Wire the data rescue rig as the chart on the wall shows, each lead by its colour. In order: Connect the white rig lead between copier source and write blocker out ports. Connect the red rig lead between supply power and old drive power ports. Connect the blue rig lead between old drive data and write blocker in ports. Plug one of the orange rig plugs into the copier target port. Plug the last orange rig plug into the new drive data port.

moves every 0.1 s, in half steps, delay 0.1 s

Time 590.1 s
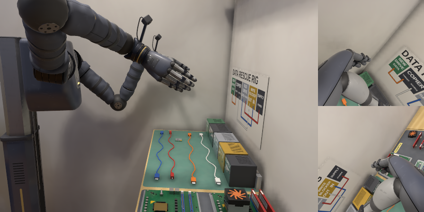C513 R524525454575543550543525413096t515488623i521606624m504606625r487607622l472604602e444486382 L535529574576544452452490413096t515512623i521394624m504394625r487393622l472396602e448577582

hold
R500496500 L500496500
R500484500e500484500 L500484500e500484500
R500468500e500468500 L500468500e499468499
R499456501e500456500 L499456501e500456500
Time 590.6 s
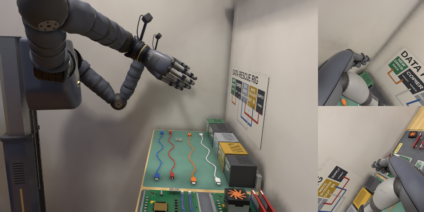C513 R524522454575543550543525413096t515488623i521606624m504606625r487607622l472604602e444485382 L536527574576544452452490413096t515512623i521394624m504394625r487393622l472396602e449576582

R497448500e497454500 L497448500e506452500
R500448500e497454500 L500448500e506452500
R500456500e500458500 L500456500e501456501
R500458500e500458500 L500458500e500458500
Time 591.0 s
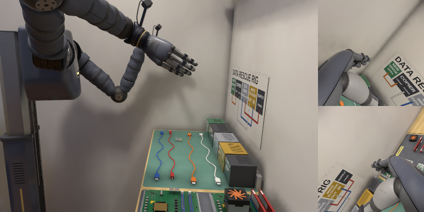C513 R524513454575543550543525413096t515488623i521606624m504606625r487607622l472604602e443475382 L535517574576543452452490413096t515512623i521394624m504394625r487393622l472396602e449566582

R500456500e500458500 L500458500e500458500
R500458500e500458500 L500458500e500458500
R499460501e500458500 L499460501e500460500
R499462501e500460500 L500462500e499462499
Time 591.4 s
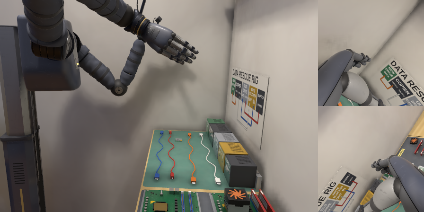C513 R524502454575543550543525413096t515488623i521606624m504606625r487607622l472604602e443466382 L535507574576544452452490413096t515512623i521394624m504394625r487393622l472396602e449557582

R500466500e503462500 L500468500e494466500
R500478500e506470500 L500480500e492474500
hold
L500498500
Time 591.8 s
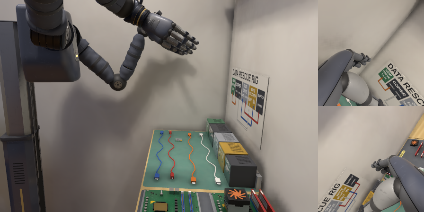C513 R524496454575543550543525413096t515488623i521606624m504606625r487607622l472604602e444458382 L535501574576544452452490413096t515512623i521394624m504394625r487393622l472396602e448549582

hold
hold
hold
R500500500
R499504501503500503500
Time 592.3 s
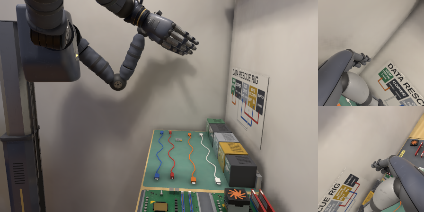C513 R524497454575543550543525413096t515488623i521606624m504606625r487607622l472604602e444458382 L536501574576544452452490413096t515512623i521394624m504394625r487393622l472396602e448549582

R497512506507498507500
R493520510513496510500e496510493
R489530517520494514500e496512493
R484536524528492520500e494520489
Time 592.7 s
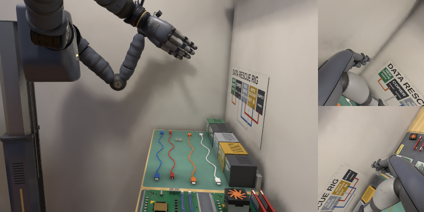C513 R523500456572543554543534416096t515488623i521606624m504606625r487607622l472604602e444459381 L536501574576544452452490413096t515512623i521394624m504394625r487393622l472396602e448549582

R480540531534490526500e493528484
R476540538541490527500e492532483
R470538546549488530500e490536484
R466530556558488533500e490542482
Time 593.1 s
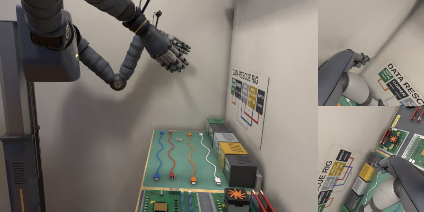C513 R518509464560538571539563433096t515488623i521606624m504606625r487607622l472604602e443464379 L536501574576544452452490413096t515512623i521394624m504394625r487393622l472396602e448549582

R463518562565490534500e492546483
R463502565573492534500e490550484
R467484566580494536500e492556483
R474464562586496536500e494560486
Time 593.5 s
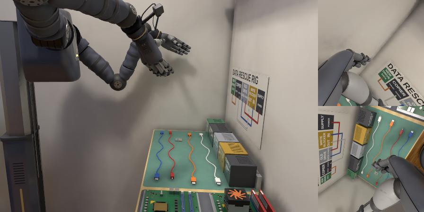C513 R510511476549516586525592469096t515488623i521606624m504606625r487607622l472604602e441474375 L536501574576544452452490413096t515512623i521394624m504394625r487393622l472396602e448549582

R483448551592500536500e493566487
R496434535597506536500e494568491 Le500500500
R513428516599512537500e499570496 Le500500500
R530428493599518540500e500572497
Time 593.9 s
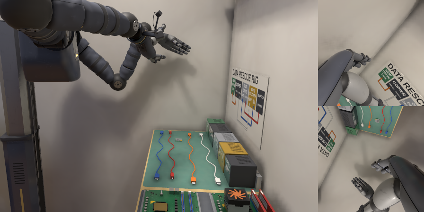C513 R507496487554465577496590544096t515488623i521606624m504606625r487607622l472604602e440487373 L536501574576544452452490413096t515512623i521394624m504394625r487393622l472396602e448549582

R545438472600524542500e503578503
R558456451599530546500e503578506 L500500500
R566480435594534547500e506576511
R570514426587538552500e507574516
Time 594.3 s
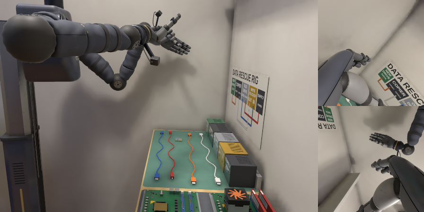C513 R519484477580447528489533594096t515488623i521606624m504606625r487607622l472604602e440502373 L536501574576544452452490413096t515512623i521394624m504394625r487393622l472396602e448549582

R568542424579540554500e510570518
R560574430572540558500e510566521
R547598440565540560500e513560524
R531616449556540563500e513556527
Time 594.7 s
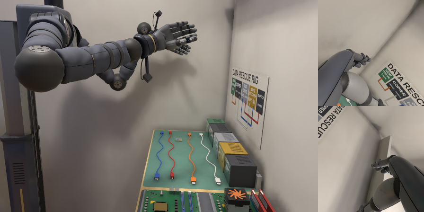C513 R533497460596484479517476596096t515488623i521606624m504606625r487607622l472604602e442517377 L536501574576544452452490413096t515512623i521394624m504394625r487393622l472396602e448549582

R513628465546536564500e514554528
R496632482538532564500e514550528
R482628493529530561500e517544528
R469620503524526558500e515538530
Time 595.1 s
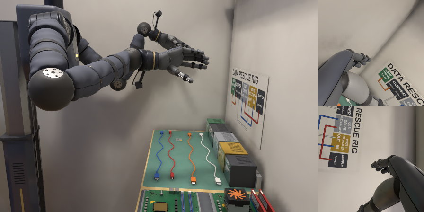C513 R535527452582538458555465576096t515488623i521606624m504606625r487607622l472604602e445528383 L535501574576544452452490413096t515512623i521394624m504394625r487393622l472396602e448549582

R460608511517520554500e513536527
R453592515512516550500e513530524
R452578517510512544500e511526523
R456562515505510537500e510522521
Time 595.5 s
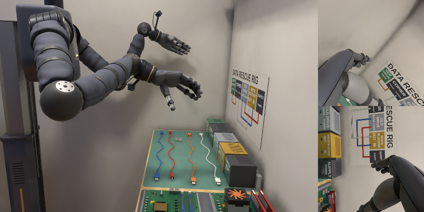C513 R525550454554570454576482563096t515488623i521606624m504606625r487607622l472604602e447536389 L535501574576544452452490413096t515512623i521394624m504394625r487393622l472396602e448549582

R462548512503506531500e508518517
R469536511501504524500e507512513
R477524508500502517500
R487512504500502508500
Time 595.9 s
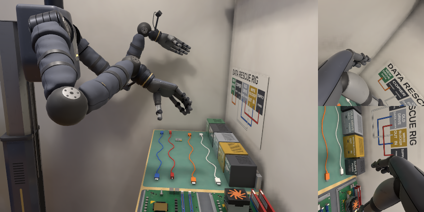C513 R516561457536581454580498560096t515488623i521606624m504606625r487607622l472604602e449540393 L536501574576544452452490413096t515512623i521394624m504394625r487393622l472396602e448549582

hold
hold
R500500500
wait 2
B500500495
B500500485
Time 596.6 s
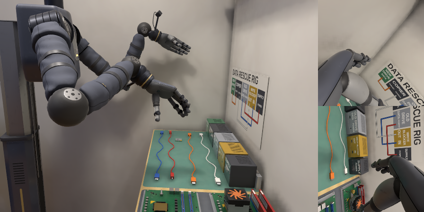C513 R515562457534582453581500559096t515488623i521606624m504606625r487607622l472604602e449540394 L536501574576544452452490413096t515512623i521394624m504394625r487393622l472396602e448549582

R500500500501500501500 B500500473
R499500496 B500500462
L500500494 B500500453
L500500494 B500500445
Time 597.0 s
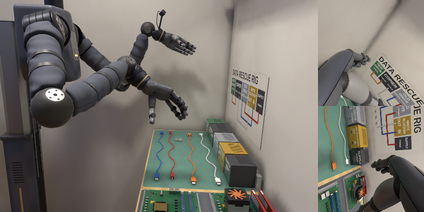C513 R510562446529582451586500552096t515488623i521606624m504606625r487607622l472604602e441540389 L541501561572544446444490418096t515512623i521394624m504394625r487393622l472396602e454549577

B500500438
B500500431
R499500499 L500498500 B500500426
L500498497 B500500423
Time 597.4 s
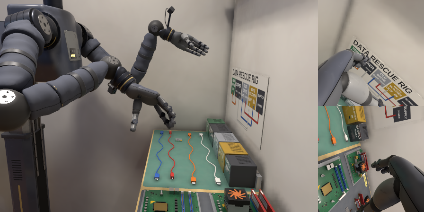C513 R497562423519582446594500534096t515488623i521606624m504606625r487607622l472604602e419540381 L549501529560544433429490430096t515512623i521394624m504394625r487393622l472396602e466549563

B500500421
B500500420
B500500421
B500500424
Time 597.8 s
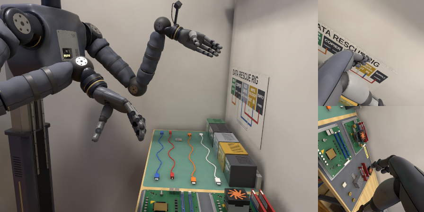C513 R475562399506582443599500511096t515488623i521606624m504606625r487607622l472604602e389540377 L551501489542544421415490449096t515512623i521394624m504394625r487393622l472396602e478549543

B500500428
B500500434
L500500503 B500500441
B500500449
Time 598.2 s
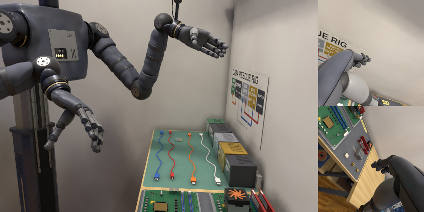C513 R451562383494582443599500490096t515488623i521606624m504606625r487607622l472604602e362540379 L544501455525544414406490468096t515512623i521394624m504394625r487393622l472396602e485549522

B500500458
R503498503 L501500504 B500500468
B500500478
B500500489
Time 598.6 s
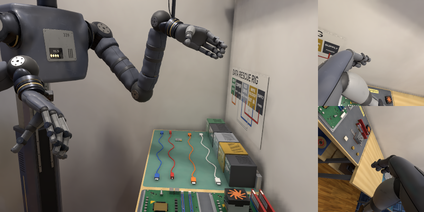C513 R437562377488582444598500478096t515488623i521606624m504606625r487607622l472604602e346540384 L538501437514544411403490479096t515512623i521394624m504394625r487393622l472396602e486549509

R501500501 L501500504 B505500497
B518500500
B534500501
B545500501
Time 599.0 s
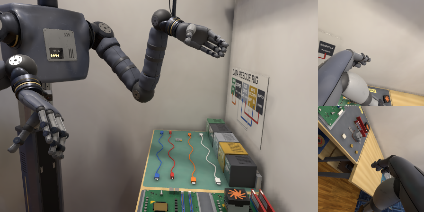C513 R438561374487582444597499477096t515488623i521606624m504606625r487607622l472604602e346540383 L539500434514543411402490480096t515512623i521394624m504394625r487393622l472396602e489549506

B548500500
B542500500
B529500500
B513500501
